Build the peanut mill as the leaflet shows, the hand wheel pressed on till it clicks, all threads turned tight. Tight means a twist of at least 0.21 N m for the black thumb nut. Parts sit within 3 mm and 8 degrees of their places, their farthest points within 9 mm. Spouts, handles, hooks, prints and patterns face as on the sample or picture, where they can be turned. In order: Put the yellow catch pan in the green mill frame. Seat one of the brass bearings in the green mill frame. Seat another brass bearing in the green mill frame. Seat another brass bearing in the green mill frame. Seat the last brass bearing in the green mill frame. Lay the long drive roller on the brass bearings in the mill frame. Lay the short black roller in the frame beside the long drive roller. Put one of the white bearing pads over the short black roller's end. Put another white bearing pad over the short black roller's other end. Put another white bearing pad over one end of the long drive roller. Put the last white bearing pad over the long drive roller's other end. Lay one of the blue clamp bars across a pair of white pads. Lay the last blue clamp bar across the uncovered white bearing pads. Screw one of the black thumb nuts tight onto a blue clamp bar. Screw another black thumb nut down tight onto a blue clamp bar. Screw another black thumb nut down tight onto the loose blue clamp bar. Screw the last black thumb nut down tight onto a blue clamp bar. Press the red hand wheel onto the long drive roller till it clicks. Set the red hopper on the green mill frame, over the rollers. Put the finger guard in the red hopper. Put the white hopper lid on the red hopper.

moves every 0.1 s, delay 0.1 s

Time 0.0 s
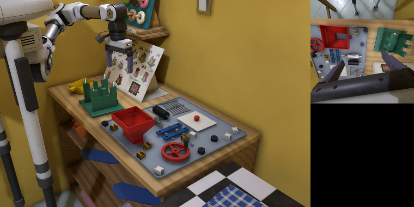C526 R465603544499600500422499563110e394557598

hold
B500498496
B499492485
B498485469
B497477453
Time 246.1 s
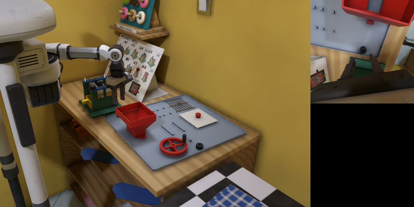C526 R460648557499600500440499420042e371589551

R500511499500518500500
R500505500500509500500
hold
hold
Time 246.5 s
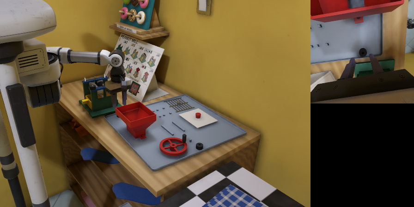C526 R460653556499600500419499441042e371591552

hold
hold
R499509499
R499518498
R499524498
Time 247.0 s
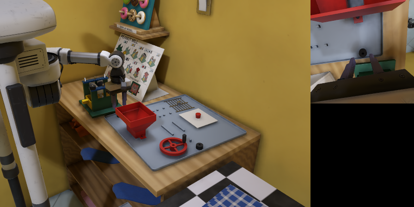C526 R460655556499600500419499441042e371591552

R500524499
R500519499
R500513500
R500506500
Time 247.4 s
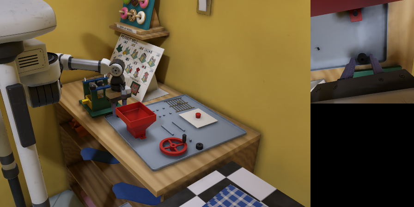C526 R460664556499600500419499441042e371596552

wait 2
R500500500500500500460
R500500500500500500460
R500500500500500500460
hold
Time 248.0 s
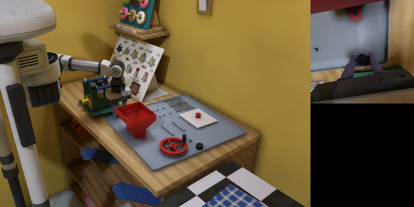C526 R460665556499600500419499441042e371596552

R500500500500500500466
hold
hold
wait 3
R500491500
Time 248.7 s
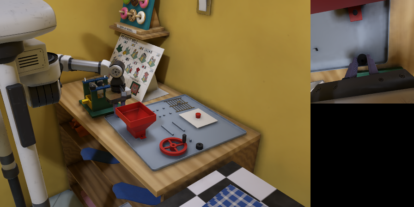C526 R460665556499600500419499441026e371596552

R500482501500497500500
R499472502500487500500
R498466503500475500500
R498465504500466500500
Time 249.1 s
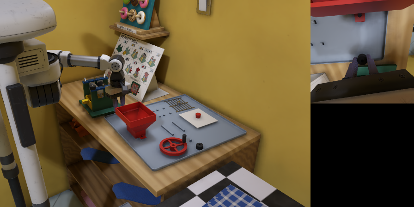C526 R460657556499600500426500432026e371593551

R498468505500462500500
R498472505500461500500
R497473505500461500500
R497475505500461500500
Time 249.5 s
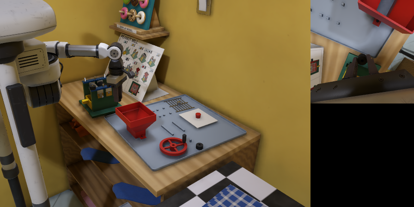C526 R459644558499600500471500404026e370586551

R497476506500460500500
R497478506499460500500
R497479507500460500500e498487497
R496480508500460500500
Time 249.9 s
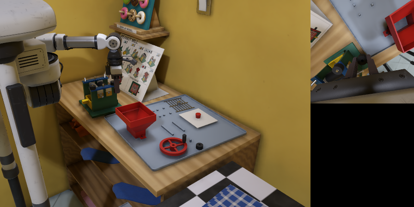C526 R458634560499600499527500404026e369579550

R495481510500460500500
R494483511500461500500
R494485511500461500500
R494486512500461500500
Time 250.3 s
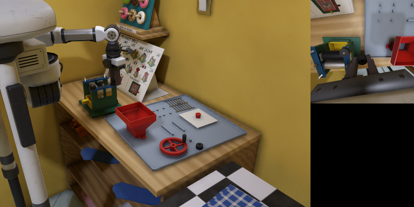C526 R456627564499600500574500433026e368573548

R494487514500460500500
R493489516500460500500
R492492517500460500500
R491494518500461500500
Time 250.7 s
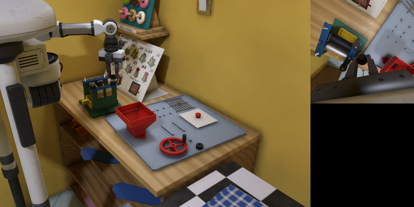C526 R453622570500600499598500483026e367567545

R490495519500461500500
R489497520500461500500
R489498522500460500500
R489499523500460500500e500500500
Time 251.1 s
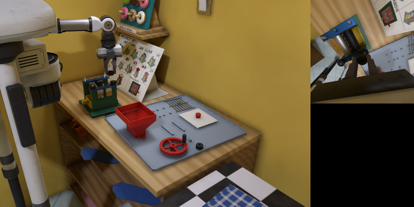C526 R449620578500600499593500537026e366562543

R489500523500460500500e499511504
R488501522500461500500e499509503
R488501523500461501500e500500500
R488500522500461501500
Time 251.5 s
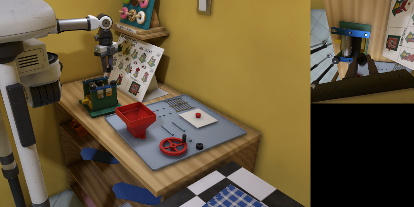C526 R444620587500600499558501581026e366564544

R489501523500460500500
R489501523501461500500
R490502522501463500500
R492507516500471500500
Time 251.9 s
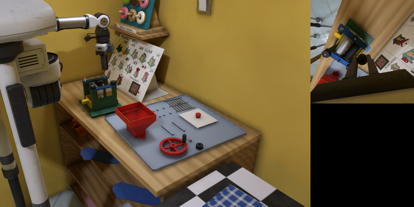C526 R440621597500600499506501600026e367561544

R495512511500480500500
R497511505500490500500
R499506502
R500503500
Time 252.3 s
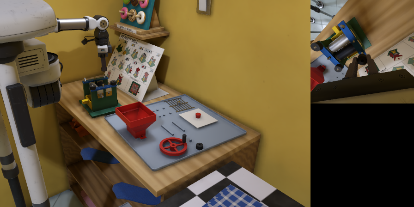C526 R438624601500600499481501598026e368561544

R500502500
hold
hold
hold
R500506500
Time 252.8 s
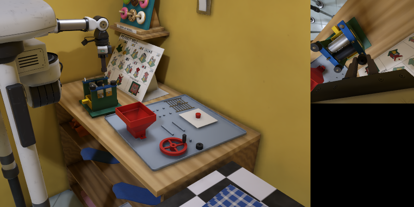C526 R438625601500600499482501598026e368562544

R500511499
R500514499
R500512500
R500510500
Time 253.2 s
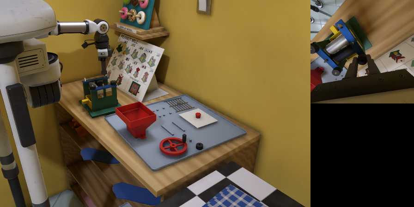C526 R438629600500600499482501598026e368563545

R500509500
R500506500
hold
hold
R500502500500523500500
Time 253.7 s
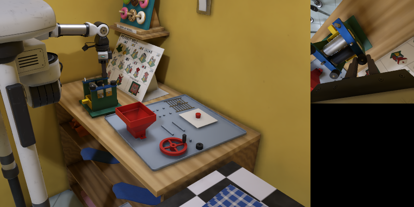C526 R438632601500600499482501598026e368565545

R500502500500545500500
R500502500500557500500
R500502500500558500500
R500502499500559500500
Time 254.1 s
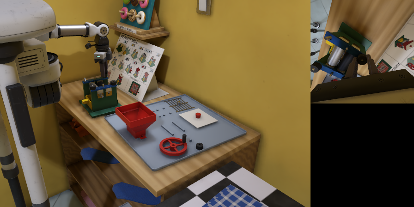C526 R438632601500600499531501595026e367567546

R500502499500559500500
R500502499500559500500
R500502499500558500500
R500502499500558500500
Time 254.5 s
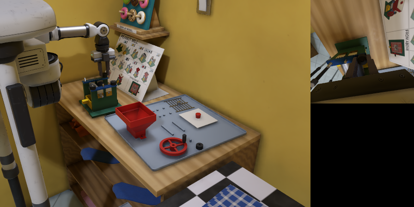C526 R438632601500600499590501543026e366571547

R500502499500559500500
R500502499500559500500
R500502499500559500500
R500502499500558500500e499512502
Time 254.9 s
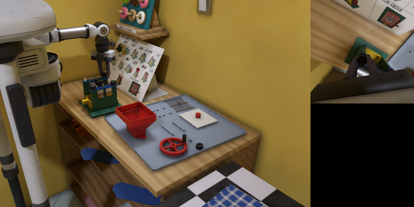C526 R438632601499600500593500464026e366574547

R500502499499558500500
R500502499499559500500
R499502499500559500500
R499502499500559500500
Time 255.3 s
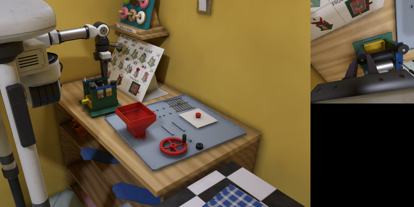C526 R438632601500600499538500407026e366578548

R499502499500558500500
R500502499500558500500
R500502500500559501500
R500502500500559501500
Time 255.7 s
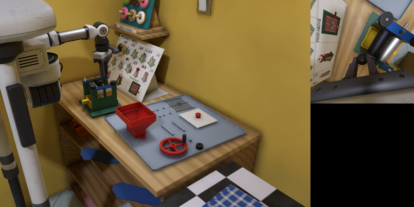C526 R438632601500600500459500409026e365581548

R499502500500559500500
R500502500500558500500
R500502500500558500500
R500502500500559500500
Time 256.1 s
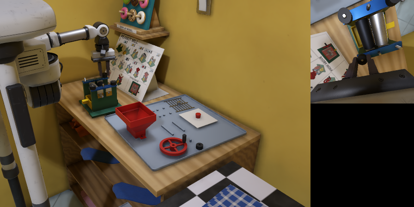C526 R438632601500600499405500468026e366582548

R500502500500559500510
R500502500500558500509
R500502500500555500500
R500502500500536500500
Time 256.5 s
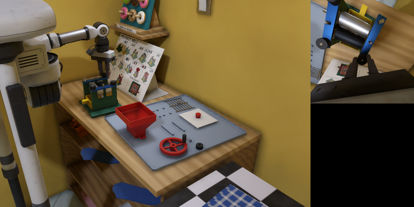C526 R438632601500600499412500547027e366584548

R500500500500515500500
hold
hold
hold
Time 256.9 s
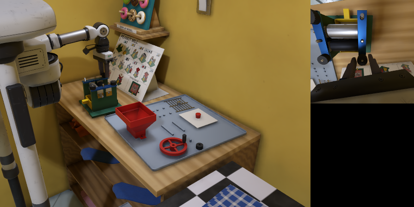C526 R438633601500600499431501573035e366584549

hold
R500500500500477500500e501502501
R500500500500454500500
R500501500500442500500
R500501500500441500500
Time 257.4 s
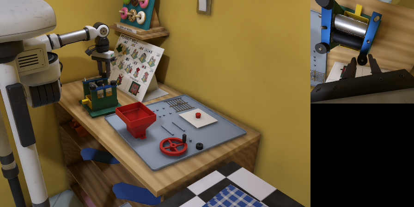C526 R438633601500600499408500539035e366585549

R500500500500441500500
R500499500500441500500
R499499500500441500500
R500500500500441500500
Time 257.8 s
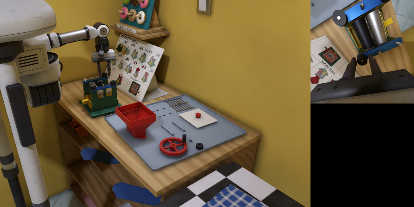C526 R438633601500600499409499459035e365583548

R500501500500441500500
R500500500500441500500
R500500500500441500500
R500500500500441500500
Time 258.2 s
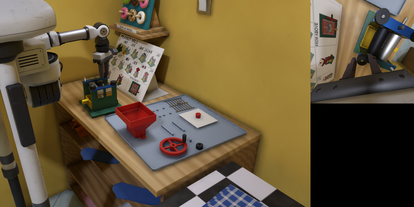C526 R438633601499600499469499405035e365581548

R500500500500441500500
R500500500500441500500e501497500
R500500500500441500500
R500500500500441499500
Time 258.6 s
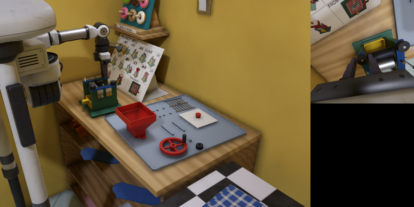C526 R438633601499600499550500413035e366578548

R500500500500441500500
R500500500500441500500
R501500500500441500500
R500500500500441500500
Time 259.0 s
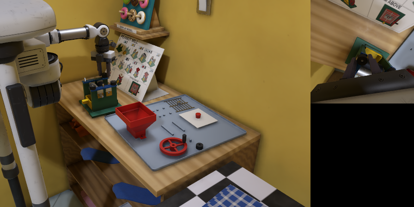C526 R438633601500600499598500478035e366576547

R499500500500441500500
R500500500500441500500
R500500500500441500500
R500499500500441500500e502492499
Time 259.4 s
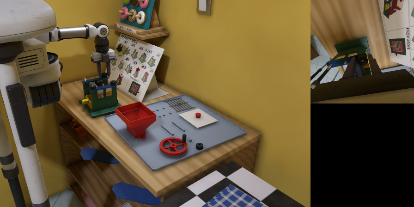C526 R438633601500600499582501557035e366572547

R500500500500441500500
R500500500500441500483
R500500500500441500500
R500500499500445500500
